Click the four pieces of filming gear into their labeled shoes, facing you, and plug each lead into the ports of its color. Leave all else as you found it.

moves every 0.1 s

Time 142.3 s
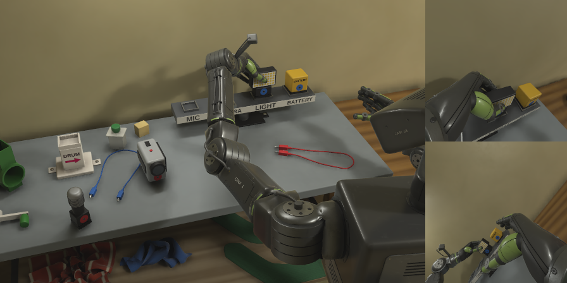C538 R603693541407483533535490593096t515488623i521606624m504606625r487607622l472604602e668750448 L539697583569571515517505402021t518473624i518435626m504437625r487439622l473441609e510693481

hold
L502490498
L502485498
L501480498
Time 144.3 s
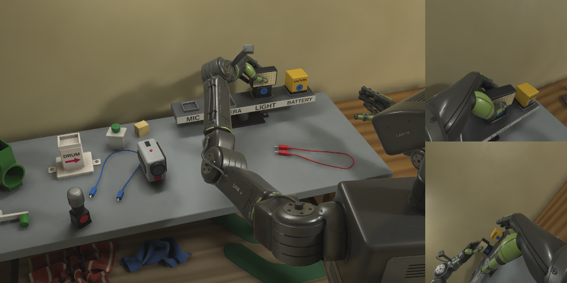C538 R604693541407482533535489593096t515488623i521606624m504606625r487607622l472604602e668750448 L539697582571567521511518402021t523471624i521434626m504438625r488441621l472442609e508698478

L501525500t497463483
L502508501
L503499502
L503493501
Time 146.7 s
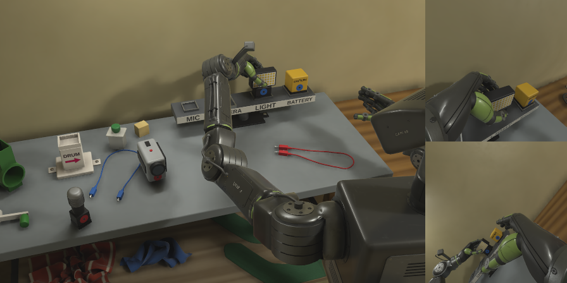C538 R604693541407483533535490593096t515488623i521606624m504606625r487607622l472604602e668750448 L539697582570568519511516402053t515487624i521419625m504419625r488419621l472417609e508696479

L496484498
L494478497
L494475497
L495477497
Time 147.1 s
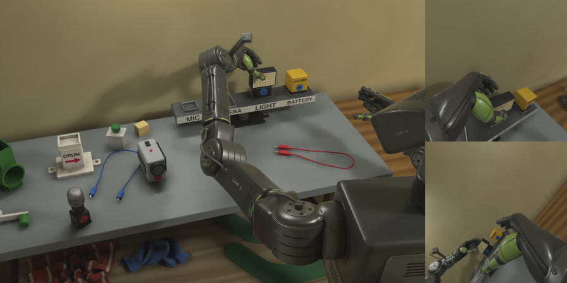C538 R604693541407483533535490593096t515488623i521606624m504606625r487607622l472604602e668750448 L536689582570568519511516402053t515487624i521419625m504419625r488419621l472417609e507692480

L496481497
L498489498
hold
L501498499
hold
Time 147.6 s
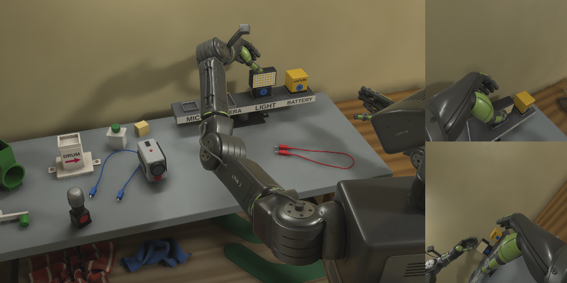C538 R604693541407483533535490593096t515488623i521606624m504606625r487607622l472604602e668750448 L535684581570569519511516402053t515487624i521419625m504419625r488419621l472417609e507688480

hold
R501495499e500496500 L501495499e499495500
R501489499e500489500 L501489499e499489500
R500481499e500482500 L500481499e500482500
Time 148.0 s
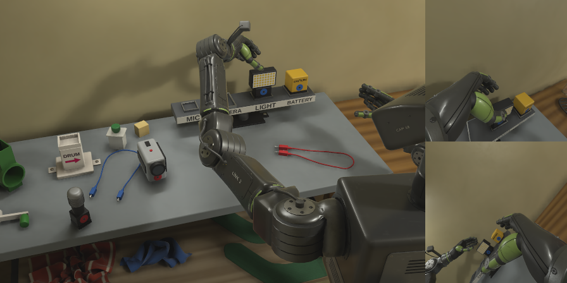C538 R604690541407483533535490593096t515488623i521606624m504606625r487607622l472604602e668748448 L535681581570569519511516402053t515487624i521419625m504419625r488419621l472417609e507686480

R500476499e500478501 L500476498e501478500
R500472499e499477503 L501471499e501474501
R501473499e499478503 L501472499e501475501
R501476499e500479501 L501476499e501478501
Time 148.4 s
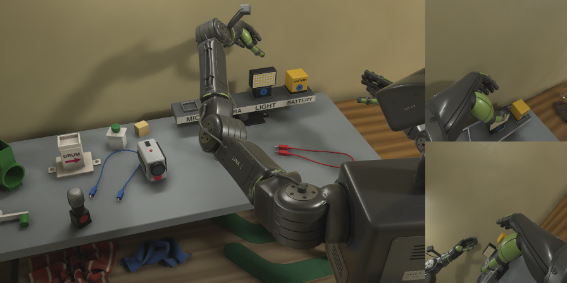C538 R604679541407483533535490593096t515488623i521606624m504606625r487607622l472604602e668738449 L535669581570569519511516402053t515487624i521419625m504419625r488419621l472417609e507676480

R501479499e500479500 L501480499e501480500
R500479499e500479499 L501480499e501480500
R500479499e500479500 L500479498e500479500
R500478498e500479500 L500477498e500479500
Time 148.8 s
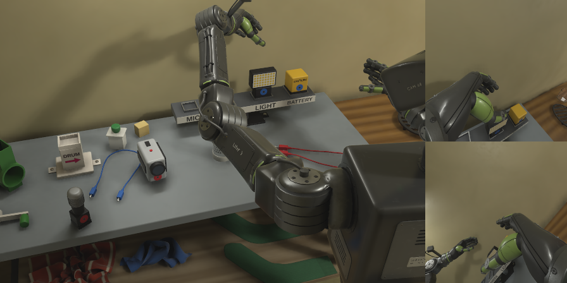C538 R604670541407483533535490593096t515488623i521606624m504606625r487607622l472604602e668729449 L535661581570569519511516402053t515487624i521419625m504419625r488419621l472417609e507667480

R501478498e501479500 L500477498e501478501
R501478499e501479500 L501478499e501479501
R501480499e501479499 L501480499e501480500
R501485499e502480497 L501485499e500484499
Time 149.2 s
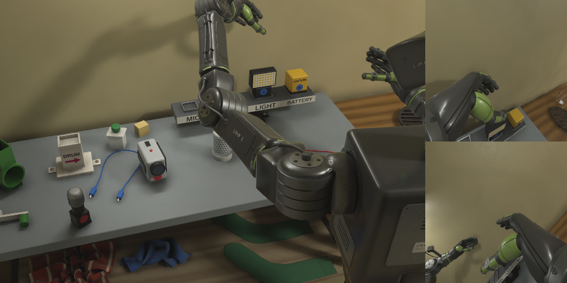C538 R604661541407482533535490593096t515488623i521606624m504606625r487607622l472604602e668720449 L535652581570569519511516402053t515487624i521419625m504419625r488419621l472417609e507658480

Re502489497
R500498499
hold
hold
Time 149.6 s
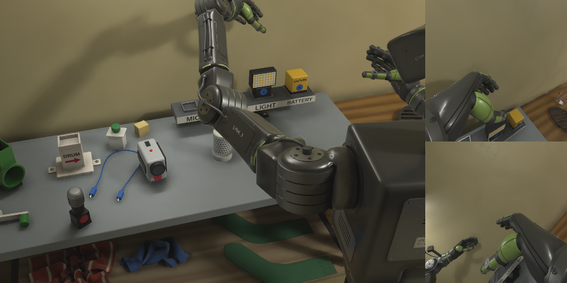C538 R604661541407483533535490593096t515488623i521606624m504606625r487607622l472604602e668718448 L535652582570569519511516402053t515487624i521419625m504419625r488419621l472417609e507656480

hold
L493500489499495500500t500503500i500496500m500497500r500496500l500497500
L484504479499490500500t500510500i500490500m500490500r500490500l500491499
L475509470498486500500
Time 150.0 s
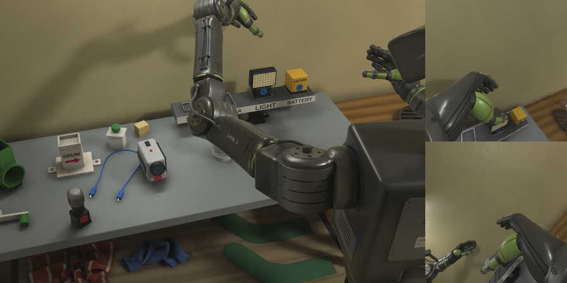C538 R604661541407483533535490593096t515488623i521606624m504606625r487607622l472604602e668718448 L531654576568569525520515403066t515493624i521412625m504412625r488412622l472410608e502662476

L472511465497483499500r500494500
L470512463497482499500i500498500l500499500
L471511463497482499500
L471511463497482499500
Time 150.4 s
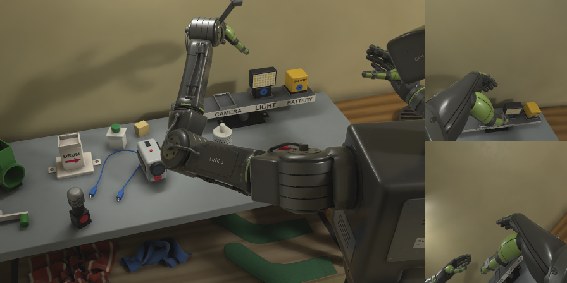C538 R603661541407483533535490593096t515488623i521606624m504606625r487607622l472604602e668718448 L517659561560569540546510412073t515497624i521409625m504409625r487408622l472407608e488673461

L471511464497482500500
L471512464496482500500
L471512463496482499500
L471512463497482499500
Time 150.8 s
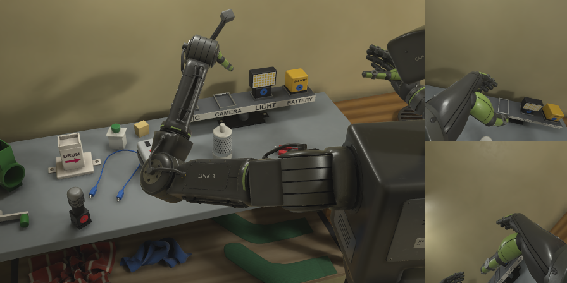C538 R603661541407483533535490593096t515488623i521606624m504606625r487607622l472604602e668718448 L504665546548571551569506428073t515497624i521409625m504409625r488408622l472407608e478677446

L471512464497482499500
L471512465496482500500
L471512465496482500500
L471511464496482499500e486491466
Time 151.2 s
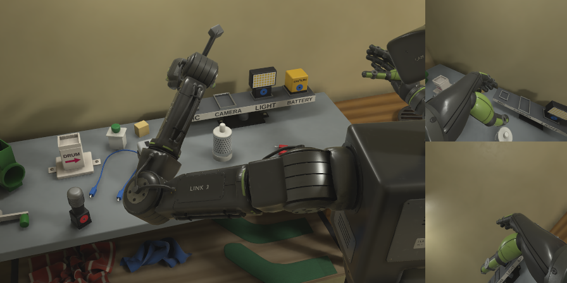C538 R603661541407483533535490593096t515488623i521606624m504606625r487607622l472604602e668718448 L490671531534573559586502449073t515497624i521409625m504409625r488408622l472407608e471677431

L471511464497481499500e487489466
L471512465497481500500
L471513465496482500500
L471512465496482499500
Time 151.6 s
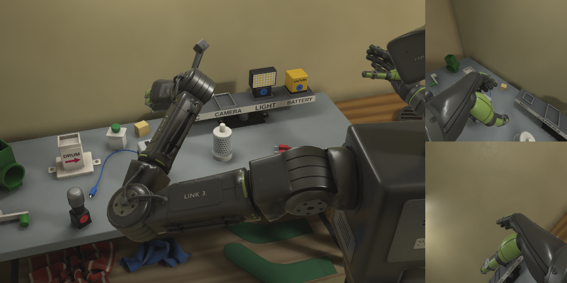C538 R603661541407483533535490593096t515488623i521606624m504606625r487607622l472604602e668718448 L479676518519575563596500471073t515497624i521409625m504409625r488408622l472407608e467672416

L471512465496481499500
L471512465496481499500
L470512465497481500500
L470513465497481500500
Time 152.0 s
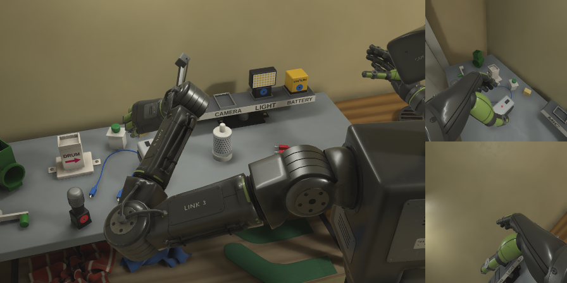C538 R604661541407483533535490593096t515488623i521606624m504606625r487607622l472604602e668717448 L463682502500578562600498502073t515497624i521409625m504409625r488408622l472407608e467673406

L470513465496481499500
L470513465496481499500
L470513465496481499500e507512485
L470513465496481499500e506509485
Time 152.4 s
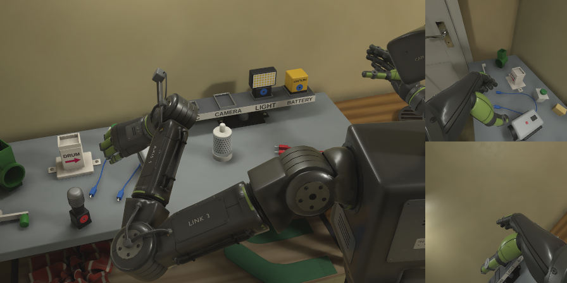C538 R603661541407483533535490593096t515488623i521606624m504606625r487607622l472604602e668717448 L450688487485581556596497529073t515497624i521409625m504409625r488408622l472407608e470680399

L470513466497481500500
L470513466497481500500
L471513466496481499500
L472512467496481499500
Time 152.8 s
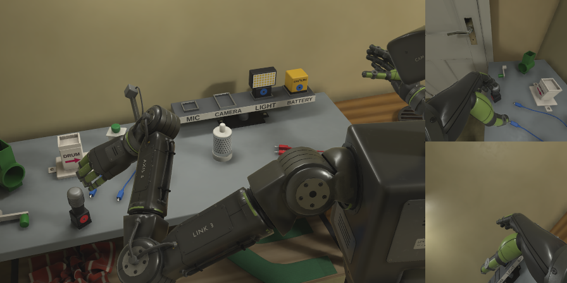C538 R603661541407483533535490593096t515488623i521606624m504606625r487607622l472604602e668718448 L436694472472584546584498554073t515497624i521409625m504409625r488408622l472407608e473684394

L473511468497482500500e503502492
L477510473498485500500
L483507480498489500500
L491502490498494500500
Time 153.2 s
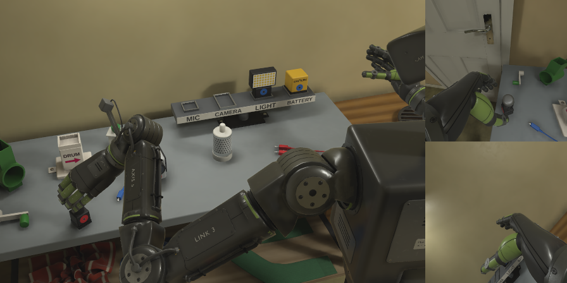C538 R603661541407483533535490593096t515488623i521606624m504606625r487607622l472604602e668718448 L427698461464586537572500570073t515497624i521409625m504409625r488408622l472407608e475685392

L498500497499498500500
hold
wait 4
L502498501
hold
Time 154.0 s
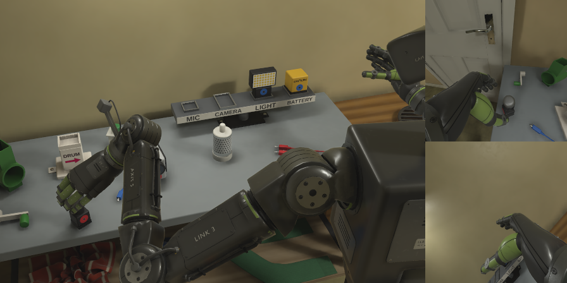C538 R603661541407483533535490593096t515488623i521606624m504606625r487607622l472604602e668718448 L427698461464586536571500570073t515497624i521409625m504409625r488408622l472407608e474685392

hold
hold
L497510502t500494500i500506500m500505500r500505500l500505501
L494523505
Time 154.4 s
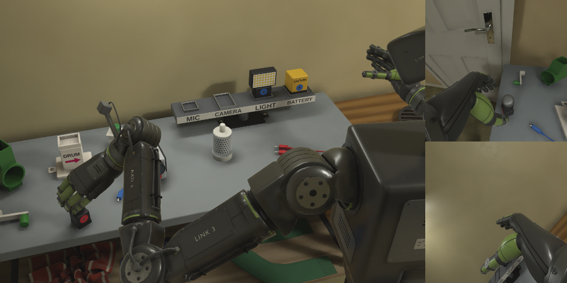C538 R604661541407483533535490593096t515488623i521606624m504606625r487607622l472604602e668718448 L426702462464586536571500570067t515494624i521412625m504412625r488411622l472411609e475686392

L492533506500499499500t500494500i500506500m500505500r500505500l500506501e504506500
L492537507t499495500i500505500m500505500r500505500l500505500e504506501
L493537508t499495500i500505500m500505500r500505500l500505500e504508503
L494534507t500495500i500505500m500505500r500505500l500504500e504509504
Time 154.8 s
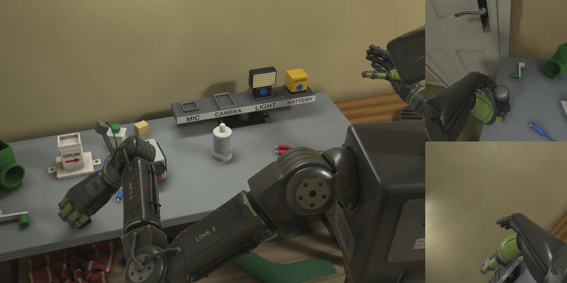C538 R603661541407483533535490593096t515488623i521606624m504606625r487607622l472604602e668718448 L422718465464586536571500571054t515488624i521419625m504418625r488417622l472418609e476689393

L495526505t500496500i500505500m500505500r500505500l500505500e504507504
L497518504t500496500i500505500m500504500r500505500l500505500e503505503
L499509502t500496500i500505500m500504500r500505500l500504500
Lt500496500i500505500m500504500r500505500l500505500
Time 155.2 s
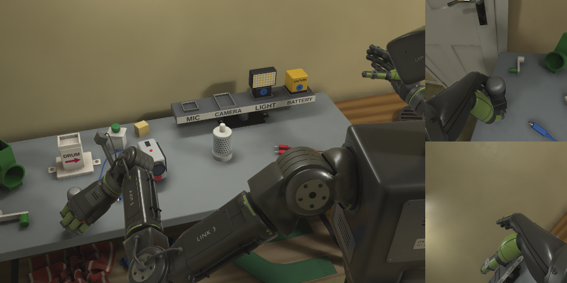C538 R603661541407483533535490593096t515488623i521606624m504606625r487607622l472604602e668718448 L421725467464586536570500571044t515483624i521426625m504423625r488424622l472423609e477691395

Lt500496500i500505500m500504500r500505500l500505500
Lt500496500i500505500m500504500r500505500l500505500
L501499500t500496500i500505500m500504500r500505500l500505500
Lt500496500i500505500m500504500r500505500l500505500
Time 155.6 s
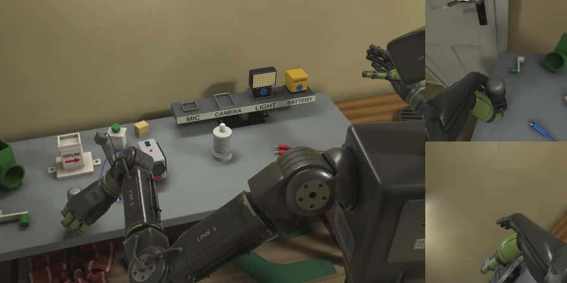C538 R604661541407483533535490593096t515488623i521606624m504606625r487607622l472604602e668718448 L421725467464586536571500571035t515479624i521431626m504429625r488430622l472430609e477691395

Lt500501500i500499500m500504500r500505500l501505500
Li500499500m500504501r500505500l501506500
Lt500495499i500504499m499500500l500501500
Lt501482497i500510498m500502499
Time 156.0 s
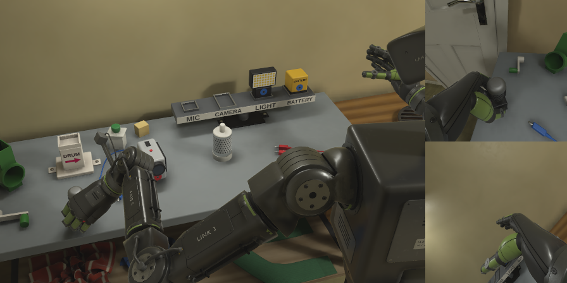C538 R604661541407483533535490593096t515488623i521606624m504606625r487607622l472604602e668718448 L421725467464586536571500571034t515480624i521432625m504431625r488435622l472435609e477691395

L501497500t502472493i499514497m500504498
L502485502t502471491i499515495m500507497
L504473508500501500500t502471491i499518495m500509497r500506498l500501500
L511469522500503500500l500502500
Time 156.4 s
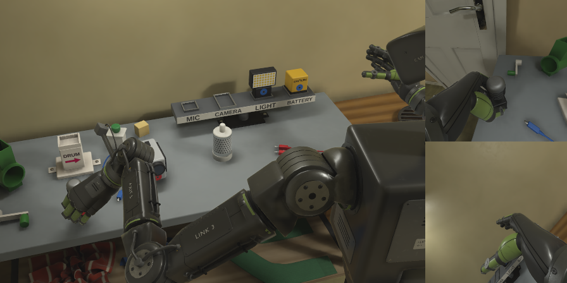C538 R603661541407483533535490593096t515488623i521606624m504606625r487607622l472604602e668718448 L422718469465586536571500570031t515477624i521431626m504431625r487435622l472434609e476690396

L518471536500504500500e489488528
L521474544500505500500e490489535
L521477545500505500500e495493539
L521478546501505500500e500497542
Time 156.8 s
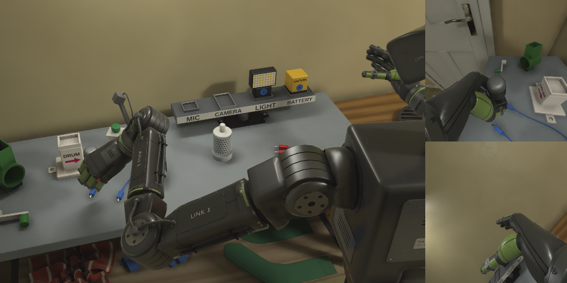C538 R603661541407483533535490593096t515488623i521606624m504606625r487607622l472604602e668718448 L430708488467586538576500565031t516477624i520431626m503431625r487436622l472436609e472686411

L521477546501505500500e503497543
L521478545501506500500
L521477545501506500500
L522478545500505499500
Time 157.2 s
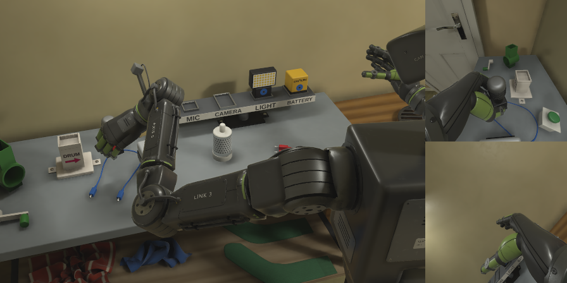C538 R603661541407483533535490593096t515488623i521606624m504606625r487607622l472604602e668718448 L438700506470586541580500559031t516477624i520432626m503431625r487436622l472436609e475685430

L523479546500505499500
L525482545501506500500t500471491
L528485545501507500500
L531491543501507500500
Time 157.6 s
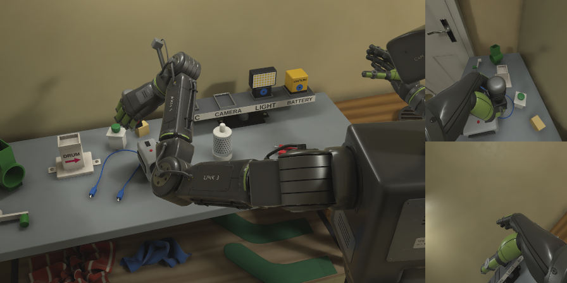C538 R603661541407483533535490593096t515488623i521606624m504606625r487607622l472604602e668718448 L450692529475587543586499551031t515477624i520432626m503431625r487435622l472436609e483682449

L534496542501507500500
L537500540501507500500e523494530
L538502539501507500500
L538504538501507500500
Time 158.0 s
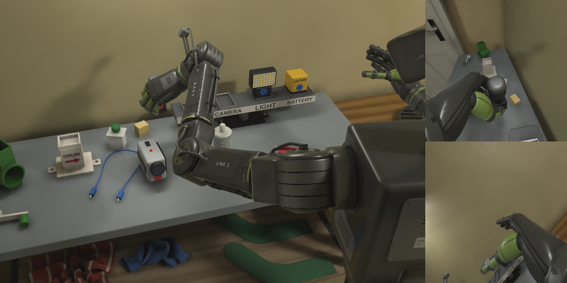C538 R603661541407483533535490593096t515488623i521606624m504606625r487607622l472604602e668718448 L466693547480586546591499542031t515477624i520432626m503431625r487435622l472436609e493680462

L539505538500507500500
L538504537500507500500
L536504535501507500500
L527509526501505500500
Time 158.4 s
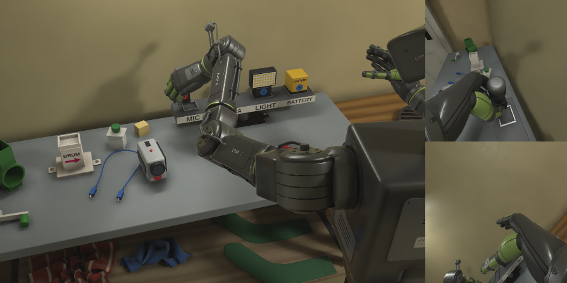C538 R604661541407483533535490593096t515488623i521606624m504606625r487607622l472604602e668718448 L481696563485586548594499533031t515477624i520432626m503431625r487435622l472436609e506676473

L517513515500503500500
L508509505
L502502500
hold
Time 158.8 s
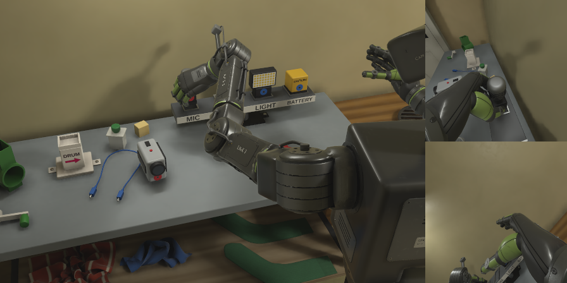C538 R604661541407483533535490593096t515488623i521606624m504606625r487607622l472604602e668718448 L484700566485586548595499531031t515477624i520432626m503431625r487435622l472436609e510676476

Lt499471491
hold
hold
hold
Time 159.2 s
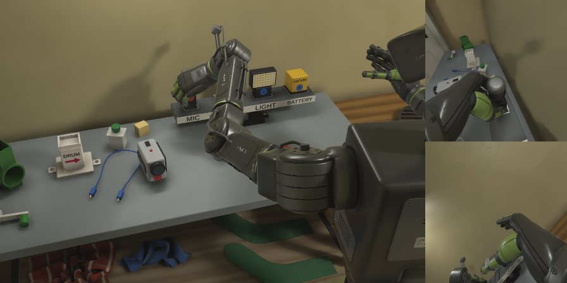C538 R604661541407483533535490593096t515488623i521606624m504606625r487607622l472604602e668718448 L484700566485586548595499531031t514477624i520432626m503431625r487435622l472436609e510676476

L500498498
hold
hold
hold
L502504500501501502500t502462485i500523492m501511497r501507498
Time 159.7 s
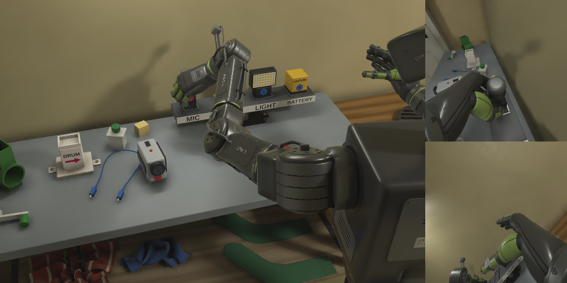C538 R604661541407483533535490593096t515488623i521606624m504606625r487607622l472604602e668718448 L484700566485586548595499531031t514477624i520432626m503431625r487435622l472436609e510676475

L503509501502502503500t503460483i500524491m501511496
L503510501502501502500t503459483
L501509500
L501512499
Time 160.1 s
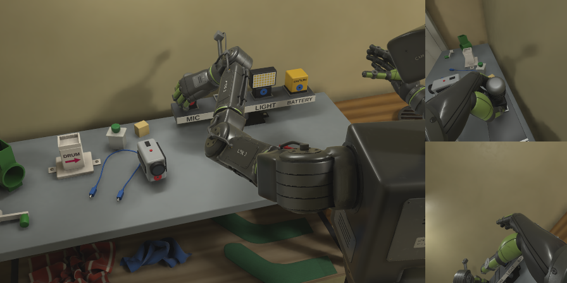C538 R604661541407483533535490593096t515488623i521606624m504606625r487607622l472604602e668718448 L485704566484585550595501530030t514477624i522432626m504431625r487435622l472436609e511679474

L500517499
L500523500
L500528499t505459482r501507498
L499520500e500502499
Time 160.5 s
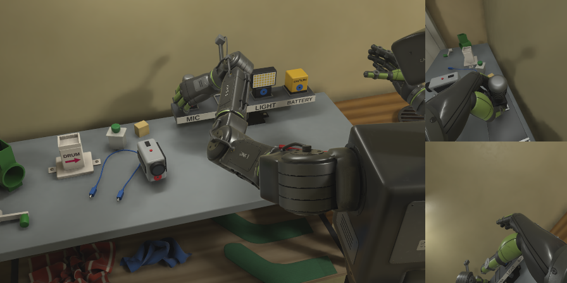C538 R604660540407482533535489593096t515488623i521606624m504606625r487607622l472604602e668717448 L485706566483583553596501530030t516476624i523432626m505431625r487434622l472436609e511680474

L499509500
L499501501
L499495500
L499495500
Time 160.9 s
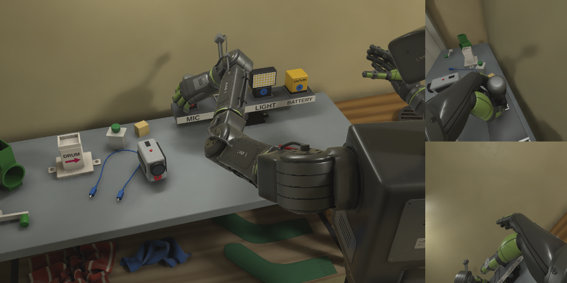C538 R604661541407483533535490593096t515488623i521606624m504606625r487607622l472604602e668718448 L485705566484585550596501530030t515476624i522431626m504430625r487434622l472436609e510679474

hold
hold
Lt502478494i499513497m500506498r500504499
Lt501500500i500501500m500501500r500501500
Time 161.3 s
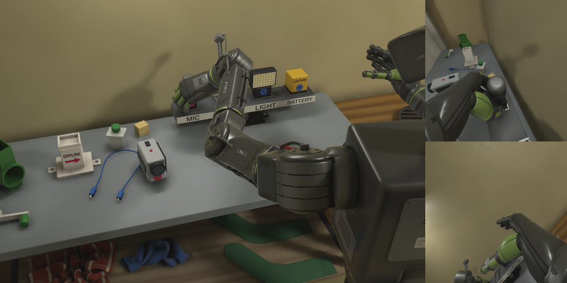C538 R604661541407483533535490593096t515488623i521606624m504606625r487607622l472604602e668718448 L485705566484585550595500530031t515477624i522431626m504430625r487434622l472436609e510679474

Lt500502500i500498500m500498500r500498500l500498500
Lt500503500i500496500m500496500r500495500l500495500
Lt500510500i500490500m500489500r500487500l500487500
Lt501522499i500479499m500480500r500479499l498475499
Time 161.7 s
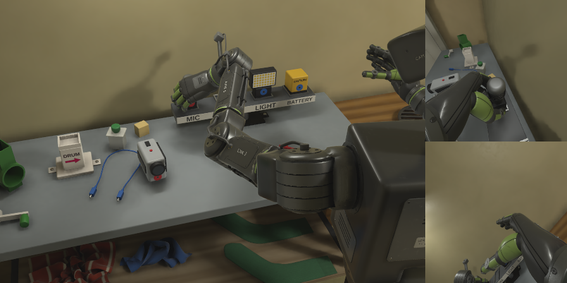C538 R604661541407483533535490593096t515488623i521606624m504606625r487607622l472604602e668718448 L485704567484585550595500530042t515482624i522426626m504425625r487428623l472429610e510679474

Lt501528499i499472499m500472500r501474500l500471495
Li499482500m500480500l500481495
Lt500509500r501486499l502492497
Li500497500r500493499l501497499
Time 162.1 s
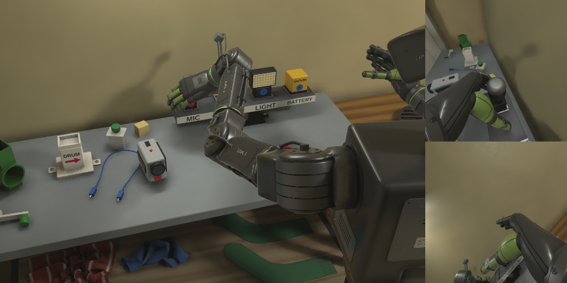C538 R604661541407483533535490593096t515488623i521606624m504606625r487607622l472604602e668718448 L485704566484585550595500530096t515510624i521400626m504398625r488400622l472401605e510679474

Li500498500l500497499
Ll500498499
hold
hold
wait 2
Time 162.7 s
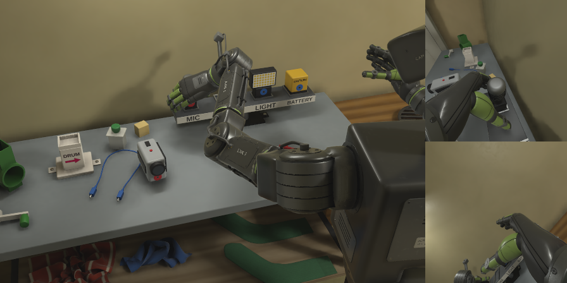C538 R604661541407483533535490593096t515488623i521606624m504606625r487607622l472604602e668718448 L484704566484585550595500530096t515509624i521398626m504398625r488398622l472399604e510679474

L501493497
L502484495
L503476493
L503472491
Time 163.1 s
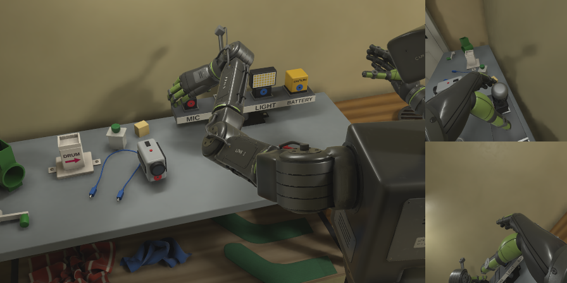C538 R604661541407483533535490593096t515488623i521606624m504606625r487607622l472604602e668718448 L485697564484585550595500530096t515509624i521398626m504398625r488398622l472399604e509678474

L503466489
L504457487
L500463479501500500500e485494495
L492480467502499501500e476507482
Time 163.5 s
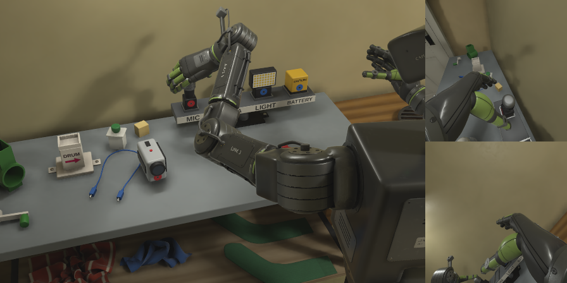C538 R604661541407482533535490593096t515488623i521606624m504606625r487607622l472604602e668718448 L486683557483584551595500530096t515509624i521398626m504398625r488398622l472399604e505675473

L484502458503498501500e472520471
L480515456504498501500e471526463
L479522456504498501500
L479523457504497502500
